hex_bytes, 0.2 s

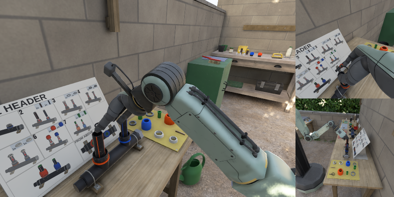R -134 272 392, -69 72 -7, 4 14 99, 20, tips 20 28 148, 20 81 150, 8 52 88, -13 49 77. Base. Camera 475, 1 43 90, 100 -2 0

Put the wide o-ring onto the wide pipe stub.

80D7F486B8CD7F889ED66800800800800800800800800800800800800800800800
